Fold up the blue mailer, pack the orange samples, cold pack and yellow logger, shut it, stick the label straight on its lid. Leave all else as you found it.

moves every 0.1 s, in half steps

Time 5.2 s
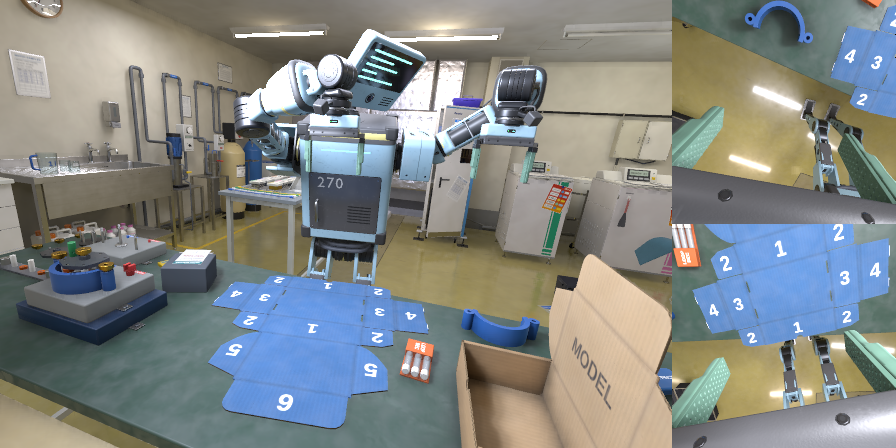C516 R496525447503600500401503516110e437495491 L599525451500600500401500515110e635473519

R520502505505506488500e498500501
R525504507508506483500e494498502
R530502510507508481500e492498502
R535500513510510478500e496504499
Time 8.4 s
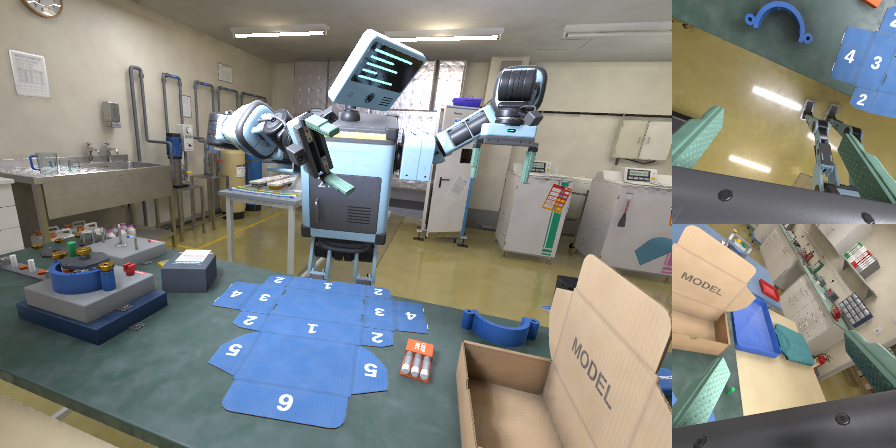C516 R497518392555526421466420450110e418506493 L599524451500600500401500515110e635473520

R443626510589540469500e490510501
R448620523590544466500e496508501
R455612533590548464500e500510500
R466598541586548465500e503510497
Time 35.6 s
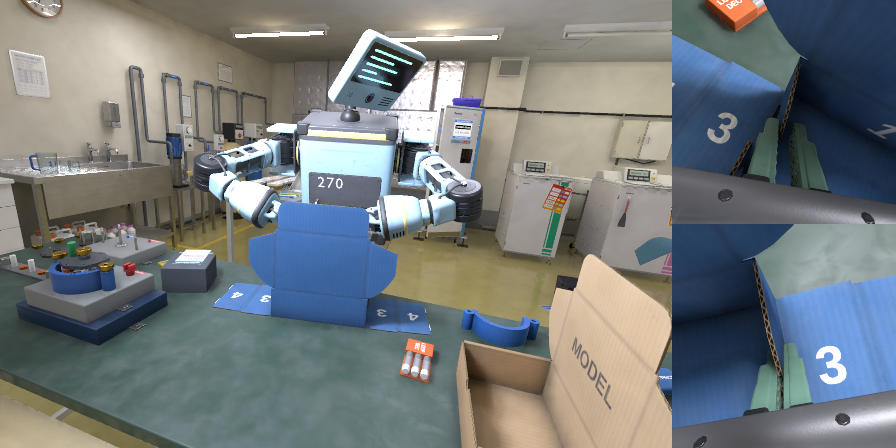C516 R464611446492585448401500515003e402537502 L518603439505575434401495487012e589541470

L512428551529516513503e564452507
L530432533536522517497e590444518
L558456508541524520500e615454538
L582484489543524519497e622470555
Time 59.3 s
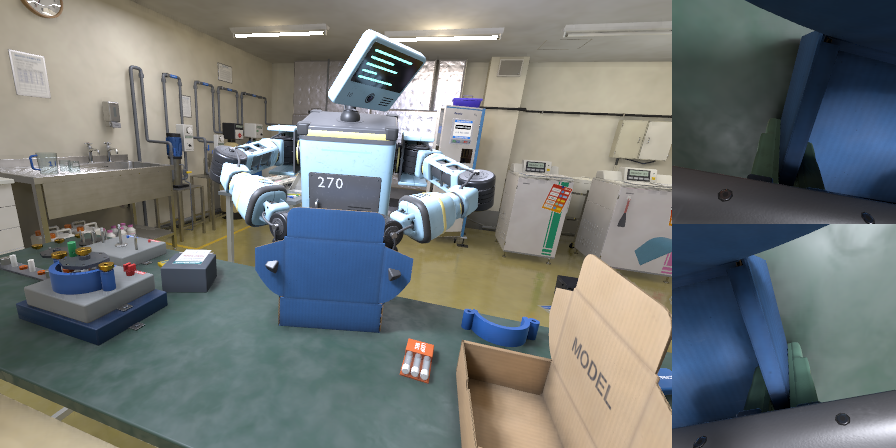C516 R470612441500600500400500505009e420530492 L529612438500600499400500504009e595534470

hold
hold
hold
hold
R500502500500500500517 L500502500500500500517
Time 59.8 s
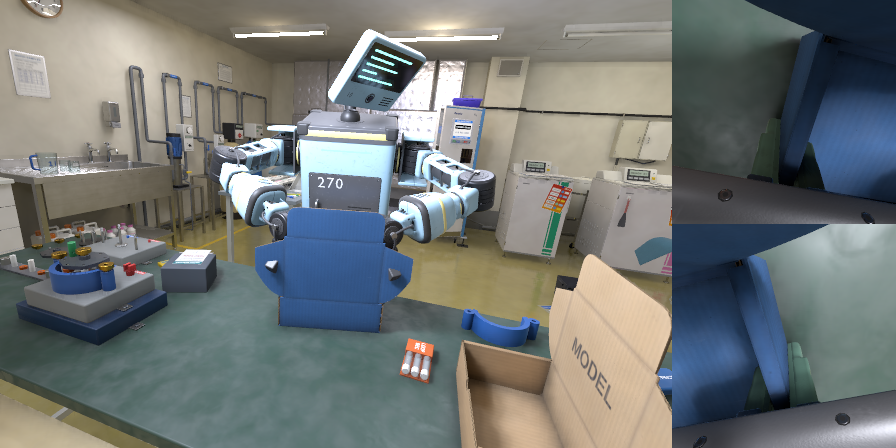C516 R470612441500600500400500504009e419530492 L529612438500600499400500504009e595534470

hold
hold
L500500500
R501492502 L501492502
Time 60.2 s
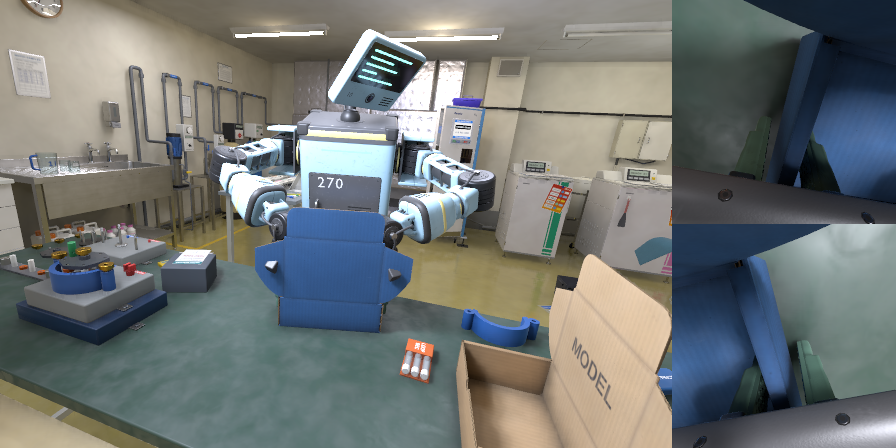C516 R470612441500600500400500504026e419530492 L529613438500600499400500504026e595534470

R501460502 L501458502
R501426502500502500500 L500424500502502499500
R501408502 L498404499
R501414502e492450502 L498414501e506454498
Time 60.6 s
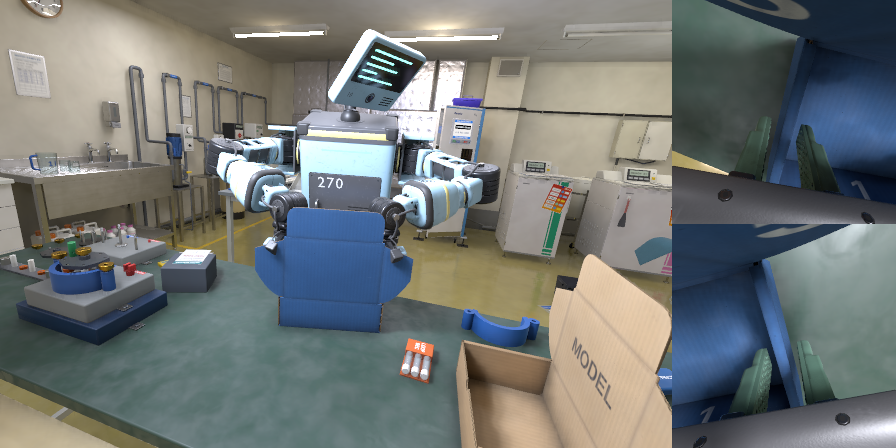C516 R470599441500600499400500505026e417523492 L529599438500600500400500505026e597528470

R500448500 L500448500
R500484500
R500504500
R499500498500500500474 L498502499500500500474
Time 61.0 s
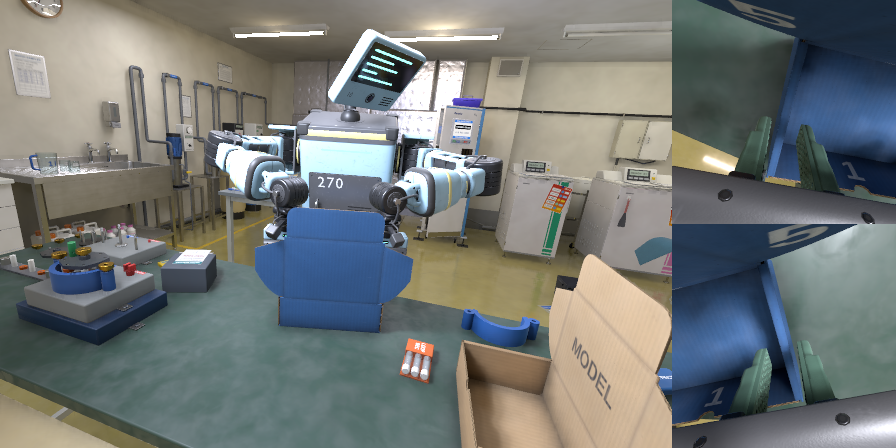C516 R470592441500600500400500505026e416519493 L529592438500600500400500505026e598524470

hold
L500500500
hold
hold
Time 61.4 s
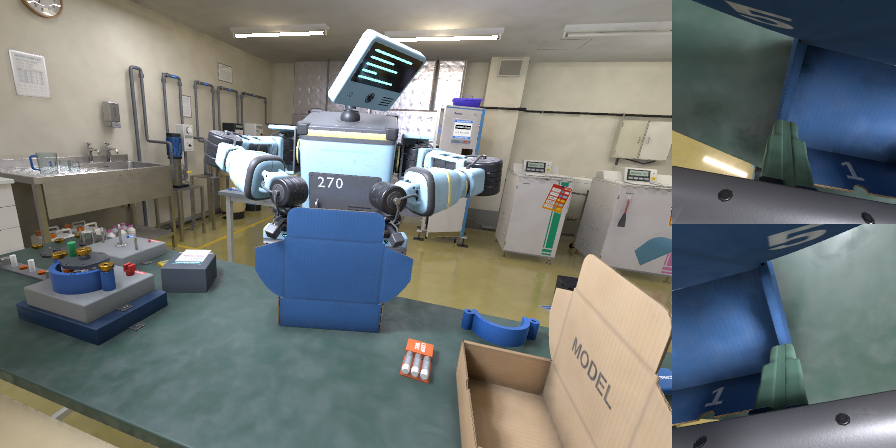C516 R470592441500600500400500505000e416519493 L529592438500600500400500505000e598524470

hold
R500502500 L500502500
R502510499 L498510501
R502518499 L498518501
R502520499 L498520501
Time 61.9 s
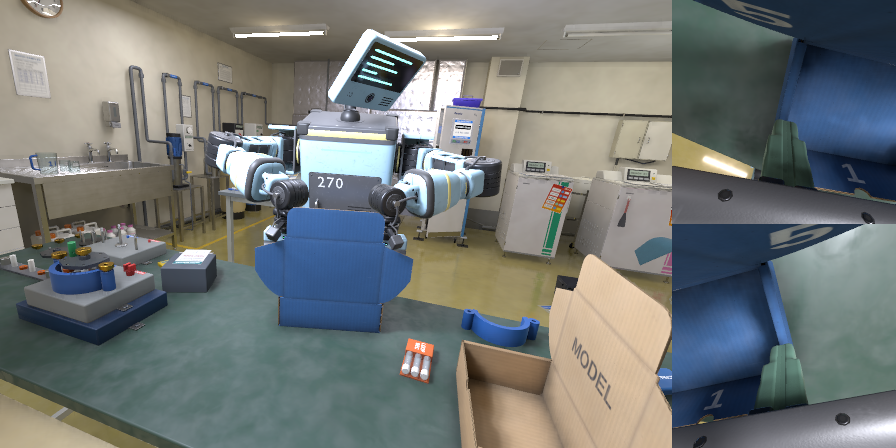C516 R470594441500600500400500505000e416520492 L529594438500600500400500505000e597525470

R500516500 L500518500
R501514502 L500516500
R501516502 L500514500
R501518502
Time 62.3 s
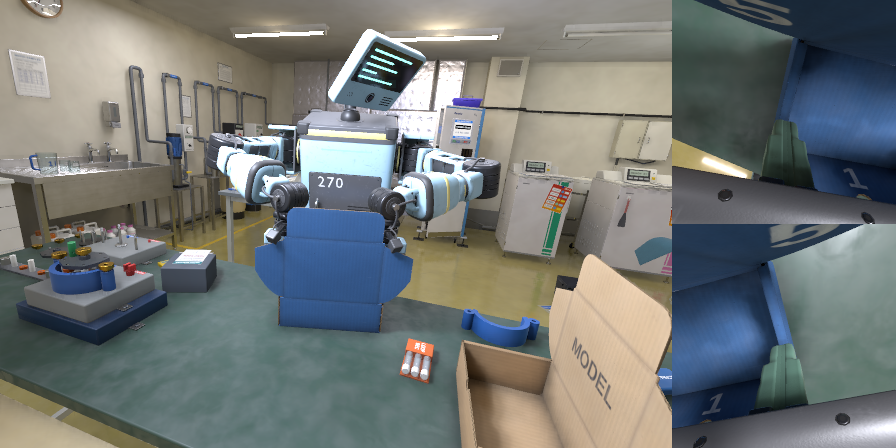C516 R470595441500600499400500505000e417521492 L528596438500600500400500505000e597526470

hold
hold
hold
hold
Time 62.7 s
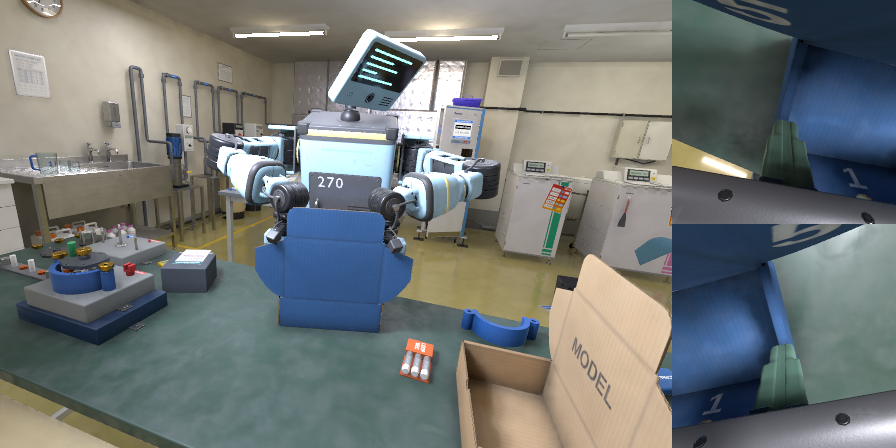C516 R470595441500600499400500505000e417521492 L528596438500600500400500505000e597526470

R498498501 L502496499
R490480503502498501530 L503474503500500500517
R459462516500488500500 L512442513
R422454534500478500540e424464538 L525416528498504501540e537452512
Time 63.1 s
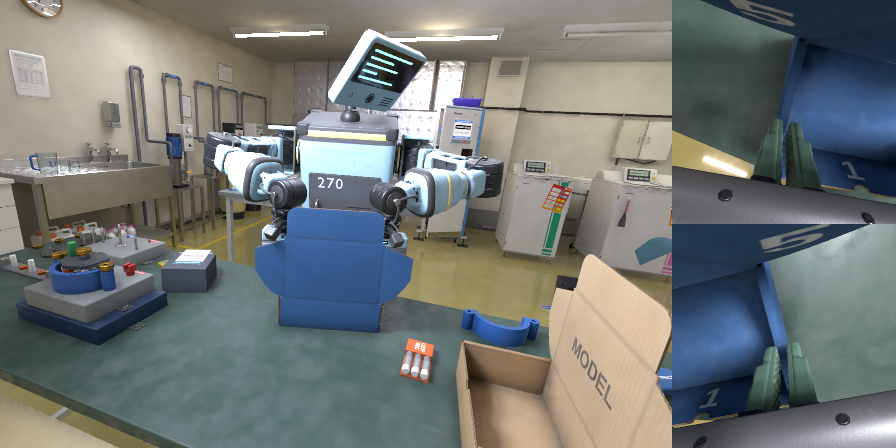C516 R467591442500600500400500502016e413519494 L529590438500600500400500505013e599524470

R393468549500472500540e406470556 L535414542500506500500e547450518
R384482552502472499540e401484568 L540420545502506499536
R381486550502472499540e405490575 L542422544502506499500
R391490549502472501540e419494573 L542424544502506499532
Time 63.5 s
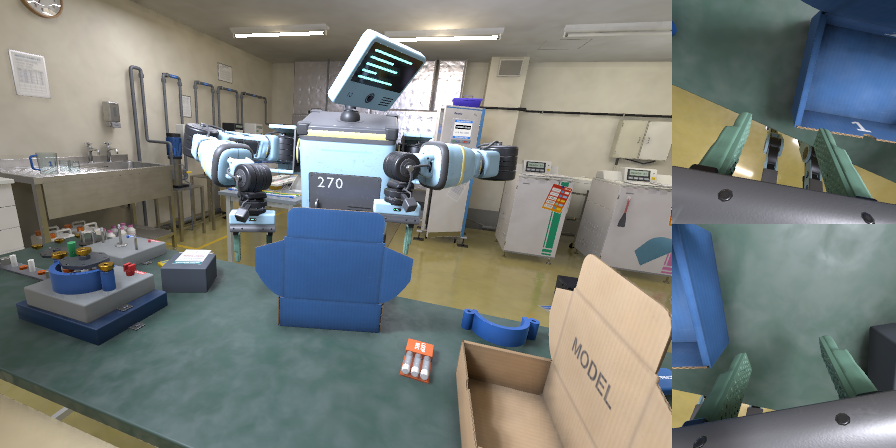C516 R444586453501600500402500481073e392514508 L537572447499600500400500510063e610514475

R430492532501482502529e452496549 L542420546502506499500
L540426545500506500500
L527454528
hold
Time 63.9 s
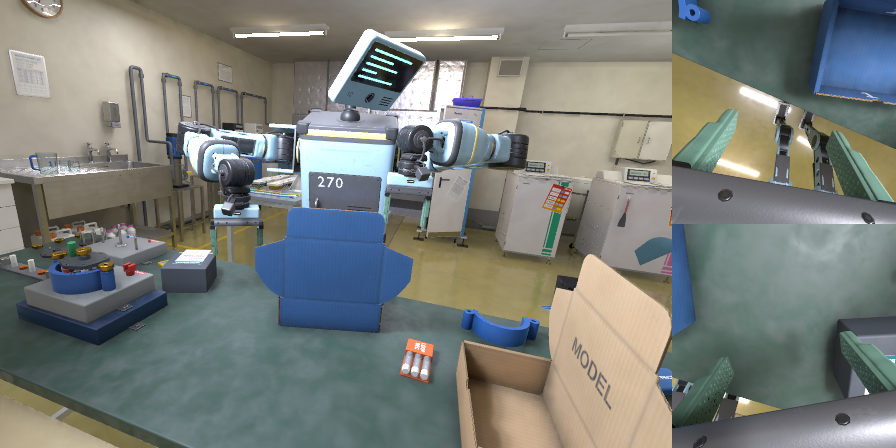C516 R435585458500600500404500473102e386514514 L545558456499600499401499513086e619508481

R499502498
hold
L500500500
hold
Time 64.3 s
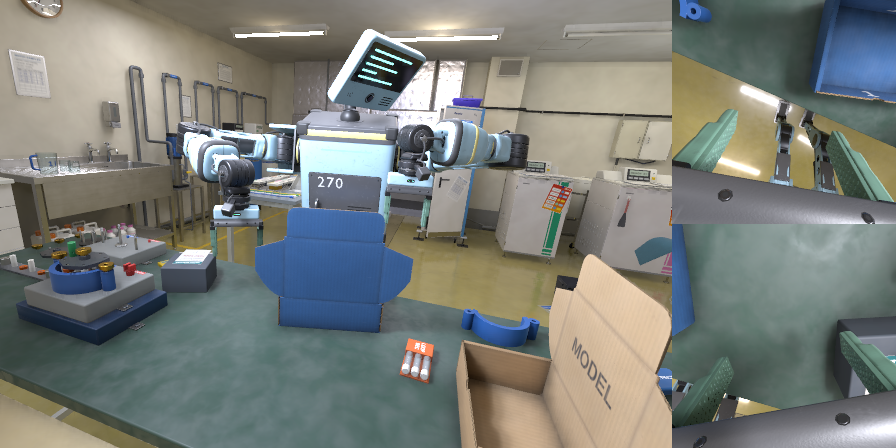C516 R435585457500600500404500473102e386514514 L545558456499600500401499513086e619508481

hold
L502500499
R500502500
hold
hold
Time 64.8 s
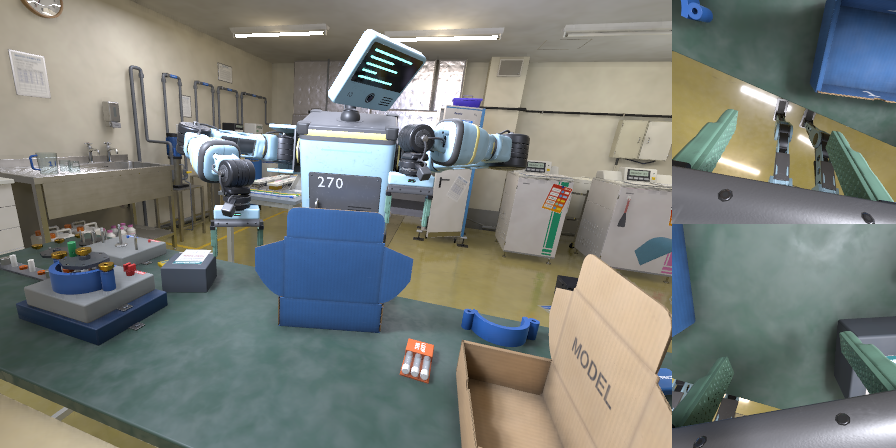C516 R435585457500600500404500473102e386514514 L546557456499600500401499513086e619508481

B501502498
B504507494
L502502499 B509514487
B514521480
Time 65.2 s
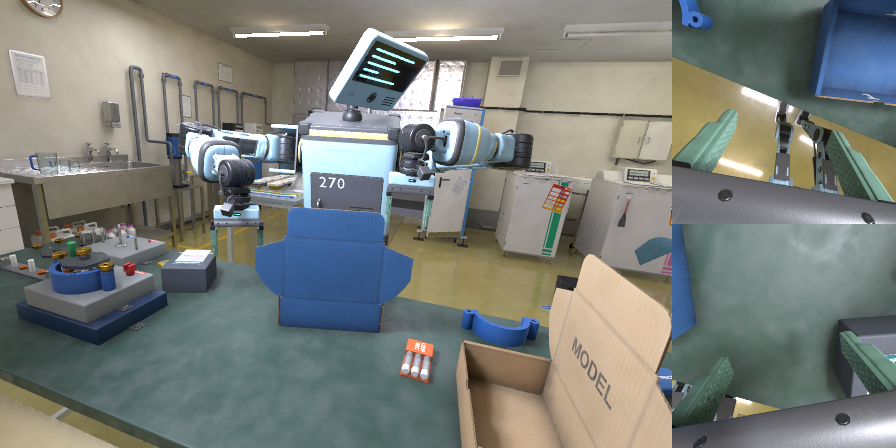C516 R435585457500600500403500476102e388514514 L546557452500600499401500516086e620508477

B518527475
B521531471
B522532469
B522532469
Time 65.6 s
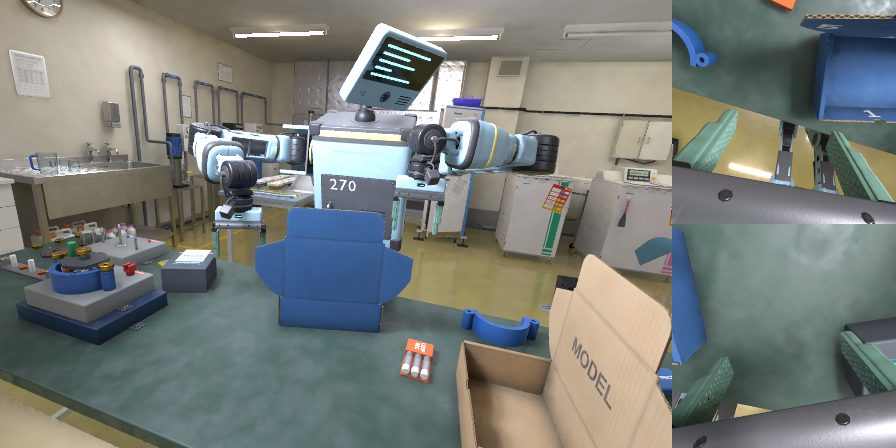C516 R438585452500600500401500484102e395514514 L548558438499600500403499524086e623508458

B521530470
B518527474
B515522479
B511516485
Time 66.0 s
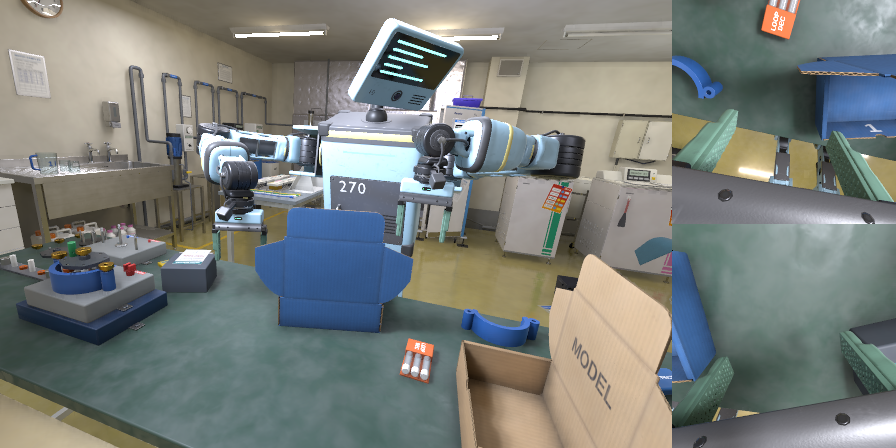C516 R439585449500600500400500492102e401514514 L548558427499600500405499531086e624508439

B506508492
hold
hold
hold
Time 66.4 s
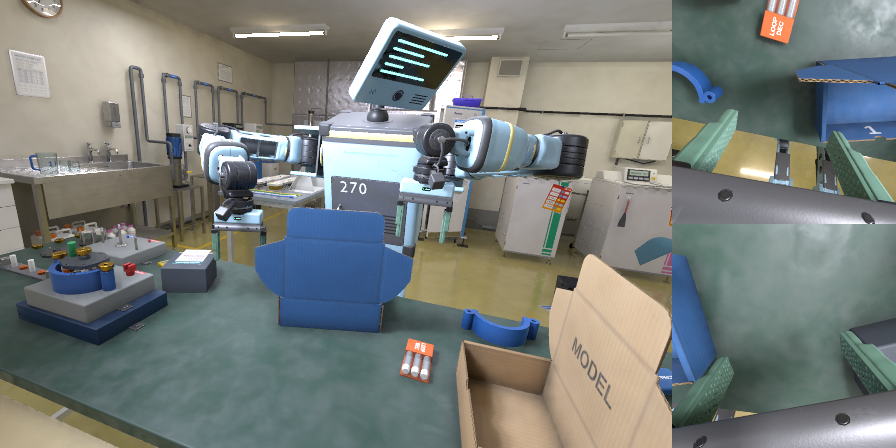C516 R439585449500600500400500493102e402514513 L547558426499600500405500532086e624508436

hold
hold
hold
hold
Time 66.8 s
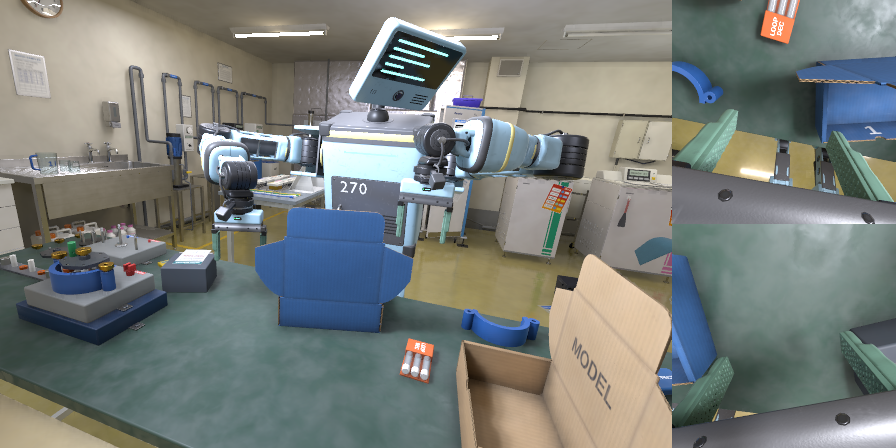C516 R439585448500600500400500493102e402514514 L547558426499600500405499532086e624508436

hold
L498480465500506500500
L496464428500514500500
L493472400500518500500
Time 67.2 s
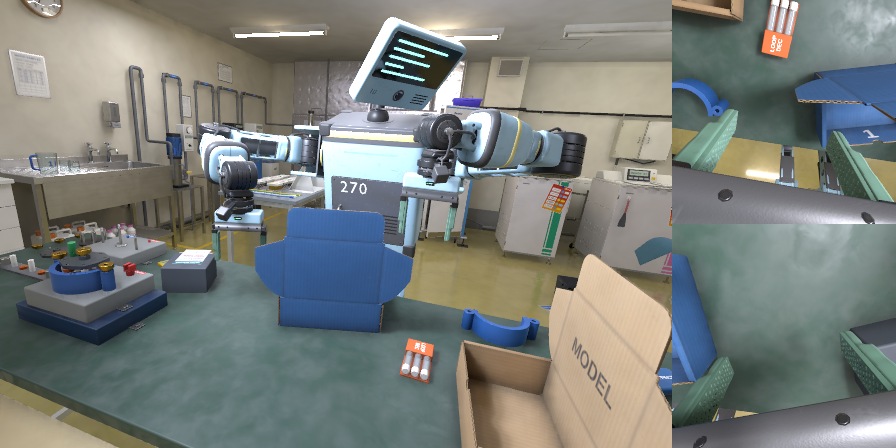C516 R439585449500600500400500493102e402514514 L547553416499600500408499538086e622507436

L491496388499518498500
L493520394499516498500e458510485
L494538412500514500500e463512488
L496556443498510501500
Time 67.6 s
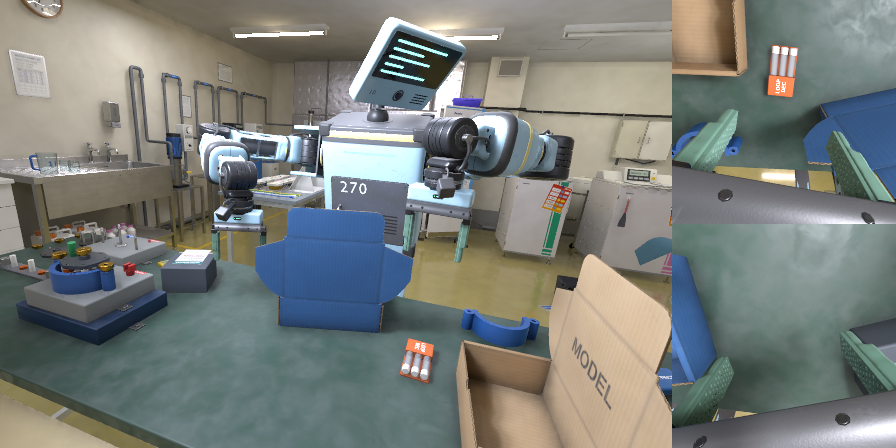C516 R439585448500600500400500493102e402514513 L545558395500600501413500548086e613509432

L498568470
L501574487
L501572496
L500570500
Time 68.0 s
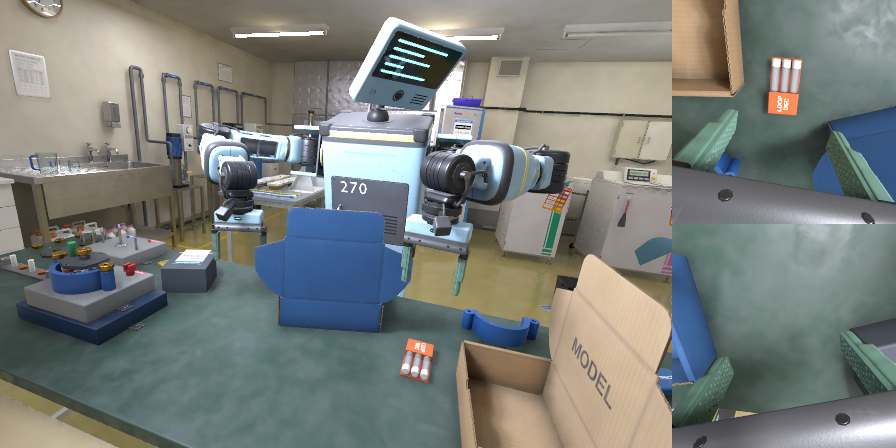C516 R439585448500600500400500493102e402514513 L545573393500600500413500549086e612516431

L501570502500502500500
L500570500e498526499
L500570500500500500500e496524499
L500570500
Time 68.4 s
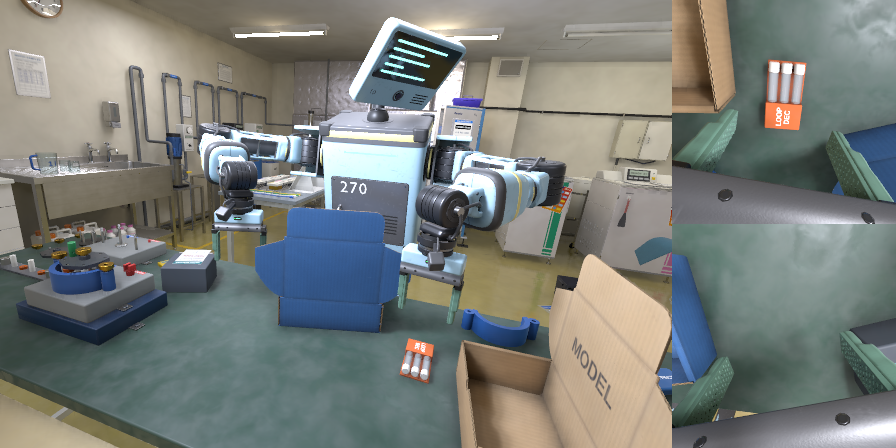C516 R439585448500600500400500493102e402514513 L545586393500600500413500550086e611522431

L500570500
L500570500
L498564501
L500540500
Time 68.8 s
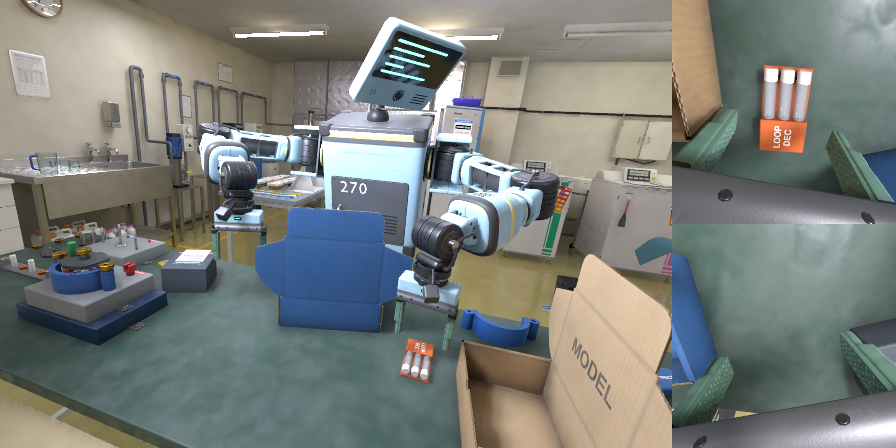C516 R439585448500600500400500493102e402514514 L545602393500600500413500550086e610529431

L500514500
hold
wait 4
L498498501
hold
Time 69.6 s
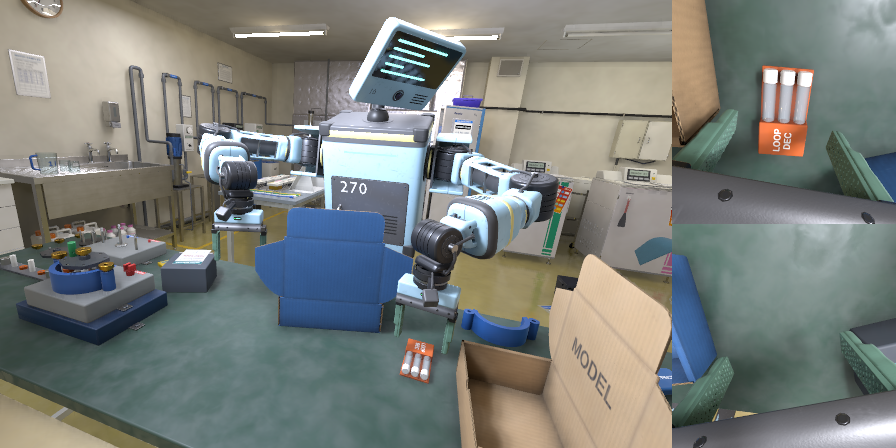C516 R439585448500600500400500493102e402514513 L545603393500600500413500550086e610530431

hold
hold
L501530502500500500492
L501558502500500500486
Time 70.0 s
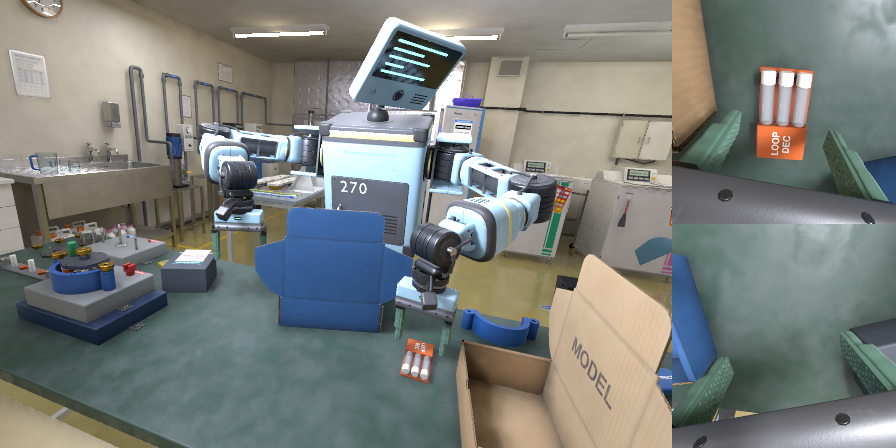C516 R439585449500600500400500493102e402514514 L545607393500600500413500550073e609531431

L502562501e488524501
L499544498500500500480e489514499
L499524498
hold
